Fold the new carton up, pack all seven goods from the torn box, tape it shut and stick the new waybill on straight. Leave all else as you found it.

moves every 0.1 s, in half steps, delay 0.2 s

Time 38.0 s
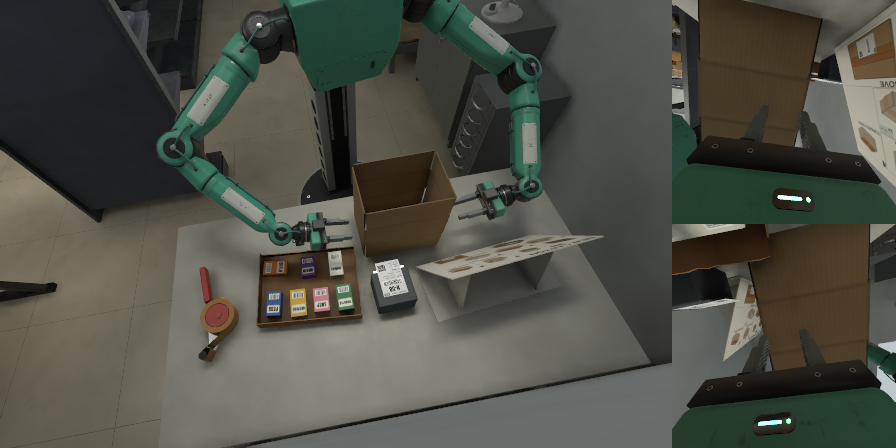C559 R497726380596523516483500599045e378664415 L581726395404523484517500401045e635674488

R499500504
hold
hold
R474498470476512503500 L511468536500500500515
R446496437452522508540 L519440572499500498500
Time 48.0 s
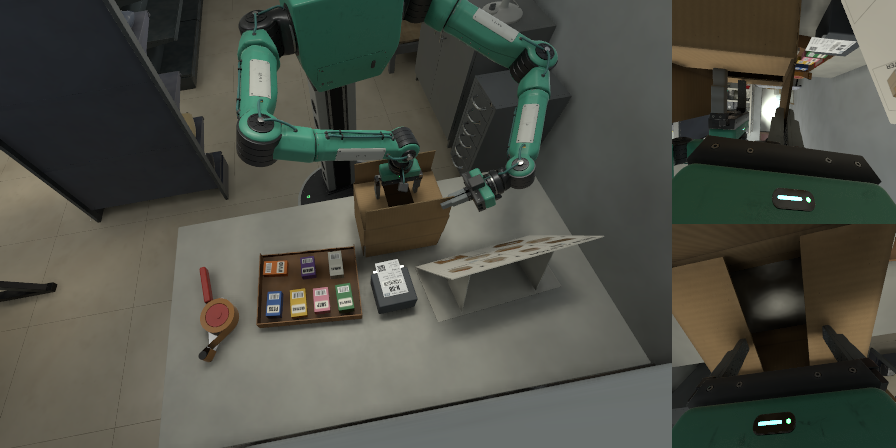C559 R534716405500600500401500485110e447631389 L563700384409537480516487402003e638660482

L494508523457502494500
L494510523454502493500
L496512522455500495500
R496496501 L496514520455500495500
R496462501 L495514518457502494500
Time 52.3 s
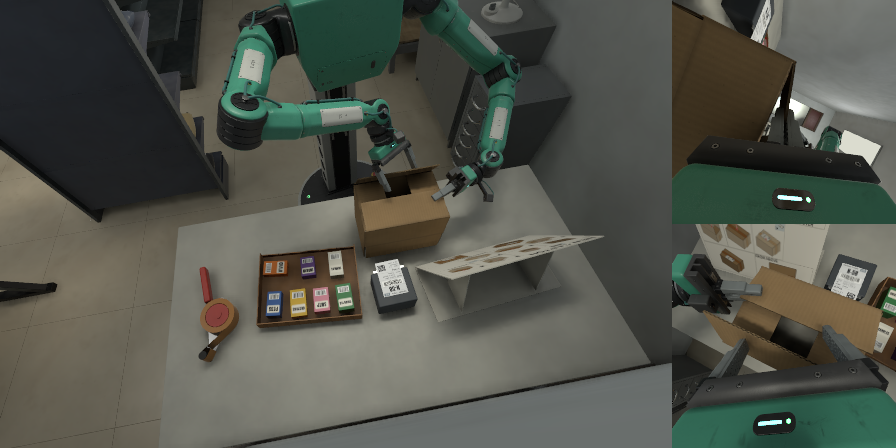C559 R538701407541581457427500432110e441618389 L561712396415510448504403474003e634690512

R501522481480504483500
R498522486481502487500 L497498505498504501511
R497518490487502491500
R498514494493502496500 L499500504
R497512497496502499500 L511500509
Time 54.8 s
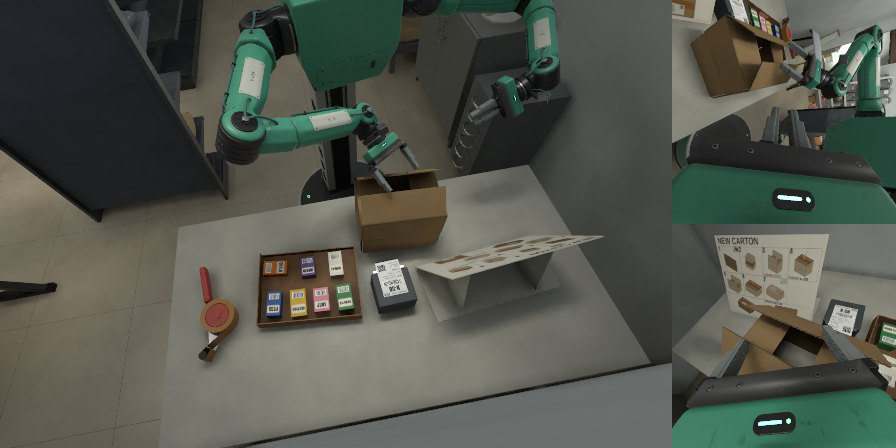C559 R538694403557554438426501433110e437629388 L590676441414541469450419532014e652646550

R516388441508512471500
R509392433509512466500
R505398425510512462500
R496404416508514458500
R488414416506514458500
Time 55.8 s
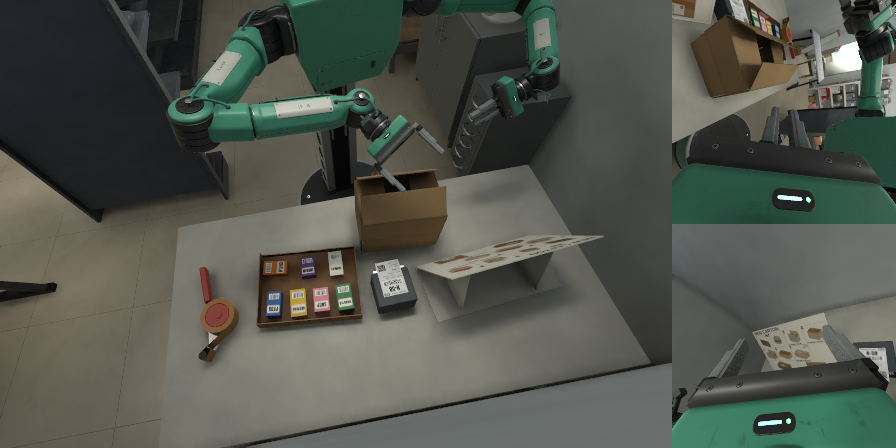C559 R542652373567532433427546449110e415620391 L590676441414541469450419532014e652646550

hold
hold
R495500504 L494496500
hold
L496498501
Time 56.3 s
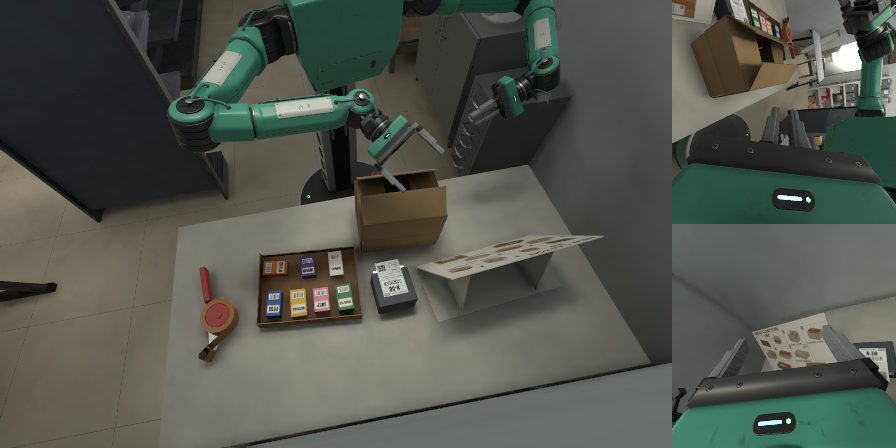C559 R542652373567532433427546449110e415620391 L590676441414541469450419532014e652646550

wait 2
B500498497
B501491488
R494498500499500498500 B503481476
R489498497 B505472464
B505463452
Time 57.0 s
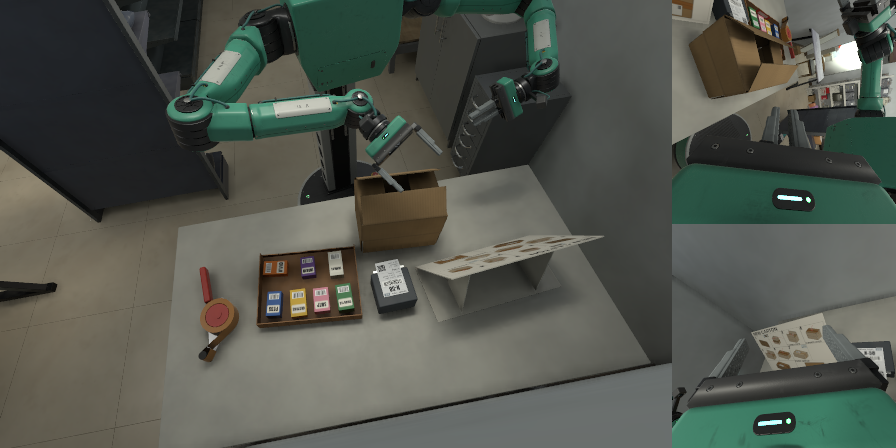C559 R539652373566532432426545450110e412621392 L588676439414541470451419533014e651646547

B506454441
B506448433
B507443427
B506441423
B507439421
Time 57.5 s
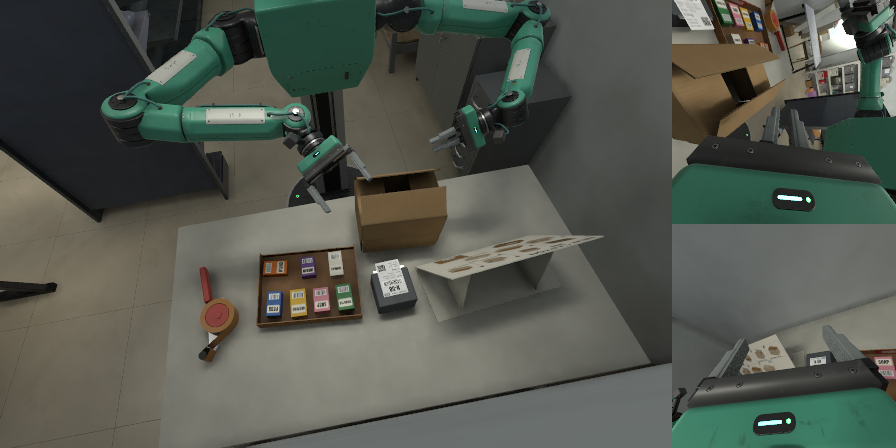C559 R491652357552531421419546465110e369621400 L551676414410541487457419541014e634646508

B507439421
B507441424
B506445428
B505450434
B505456443
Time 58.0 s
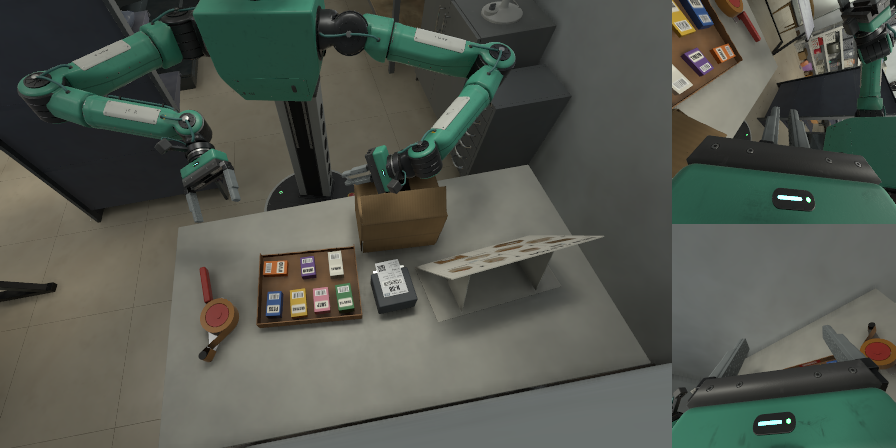C559 R414652352528531409412546488110e310621427 L488676390410541512470419551014e594646458

B505465455
B504473465
B503484479
hold
hold
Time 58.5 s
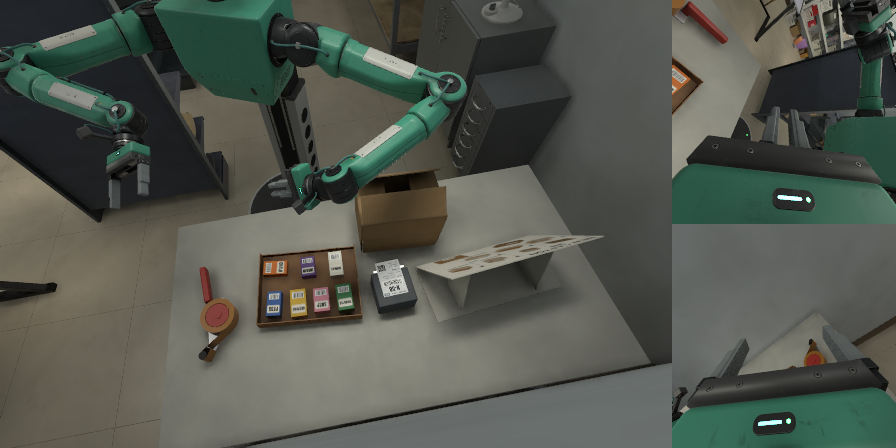C559 R363652362511531406412546505110e276621454 L443676385414541529480419556014e560646431

L508500500
hold
hold
L487500504498504499500
L456516505484520494500
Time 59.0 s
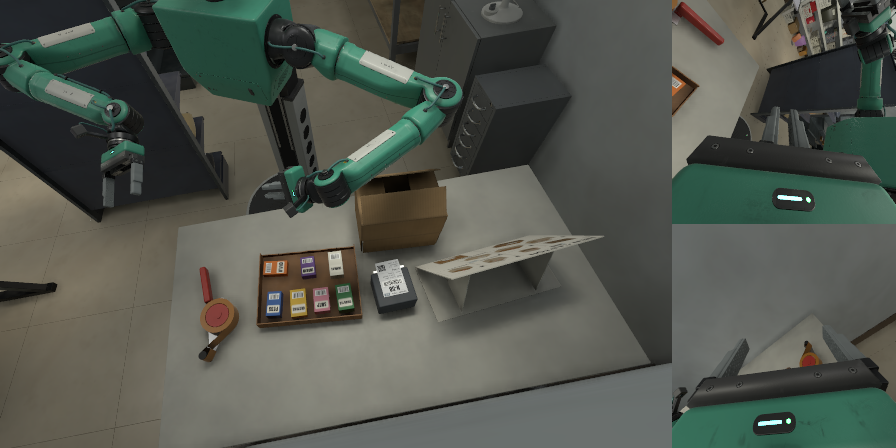C559 R361652362509531405411546507110e273621456 L441676384414541531482419556014e557646429

L421534502470538490540
L397546497463548486540
L395552489463548486538
L396556487461548487500
L401558481461550487500
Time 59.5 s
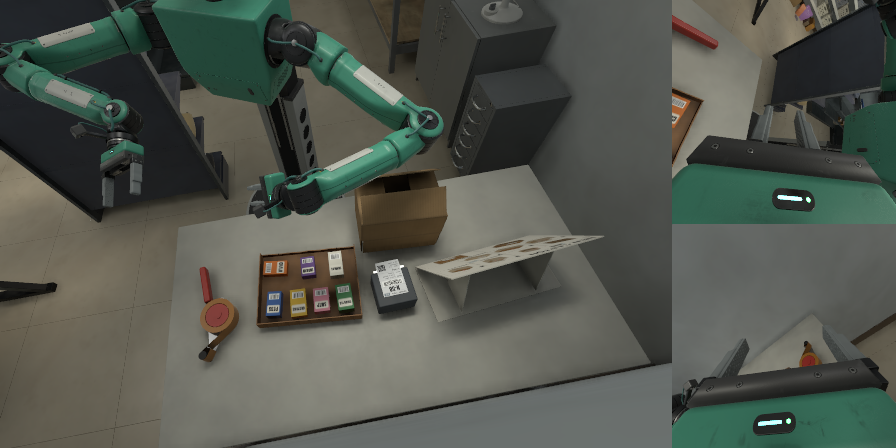C559 R361652363509531405411546507110e273621456 L430681384422549539490429569033e543663415

L405560476460550485500
L410564470460548485500
L412568463461548487500
L419568459461548487500
L426568455461548487500
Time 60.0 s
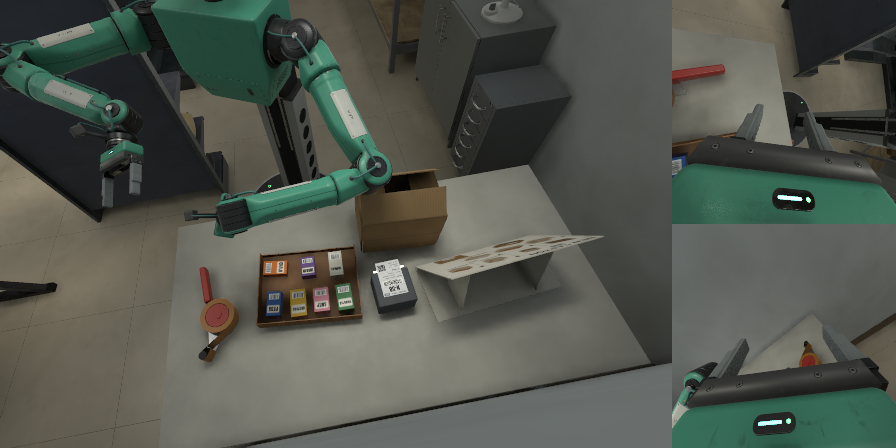C559 R360652362509531405411546507110e273621456 L401699377454575547522459588060e508674393

L433566451459548487500
L440566447459548487500
L448564444461548487500
L458562444461550487500
L468558443461550489500
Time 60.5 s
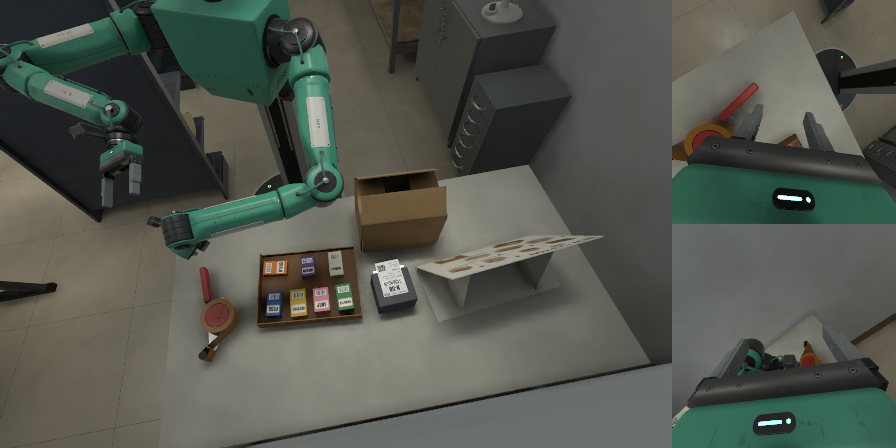C559 R360652362509531405411546507110e273621456 L382716365482593532557484580060e478671384

L480554439459550489500
L491550440459548487500
L503544441461548487500
L511536445464546490500
L511522466477530494500
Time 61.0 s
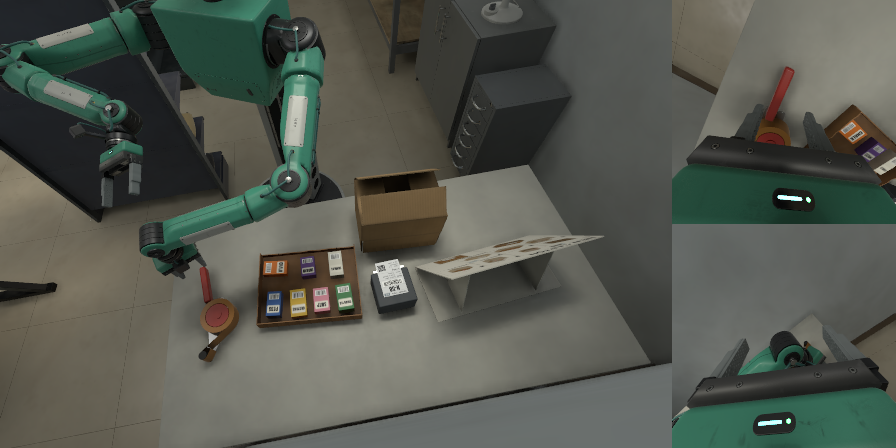C559 R360652363509531405411546507110e273621456 L374730351500600505584497554060e460667382

L507508488
L502500501498500501500
hold
hold
L502498501
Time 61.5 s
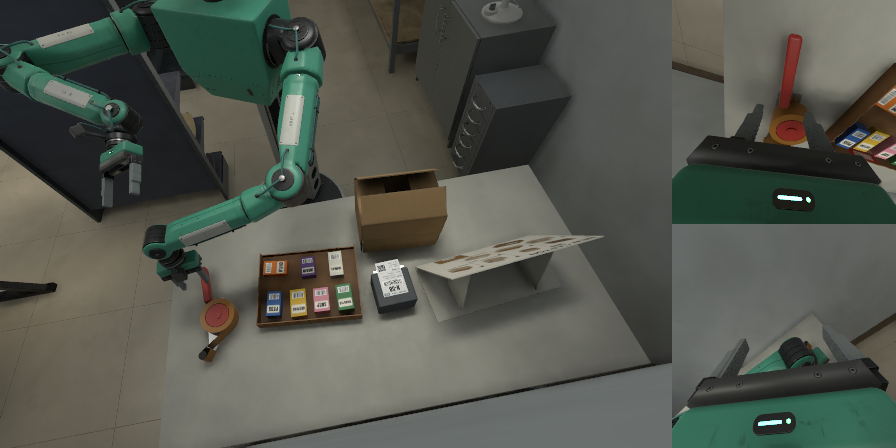C559 R360652363509531405411546507110e273621456 L375737342505598484595500530060e459666382

hold
L504498501
L506500500
hold
hold
hold
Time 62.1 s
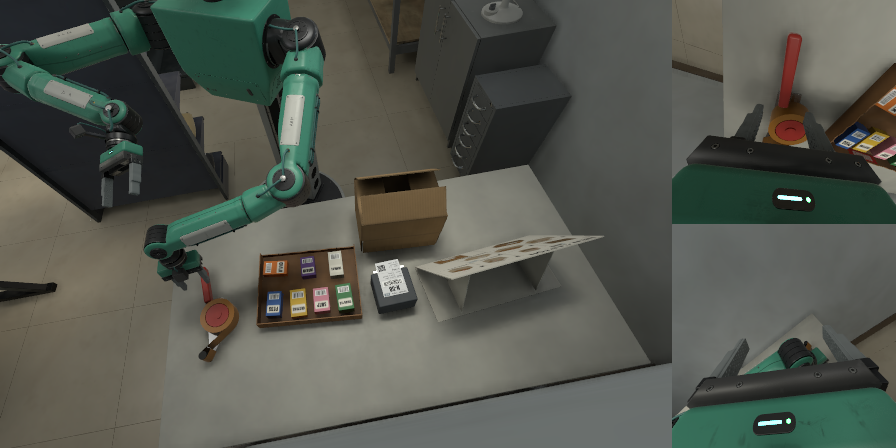C559 R360652363509531405411546507110e273621456 L376737342505598483595500530060e459666382

L503518497481500493500
L504538493461498487500
L502550493452496485500
L502546493452496485500
L502546493454498484500
L503544495458498485500
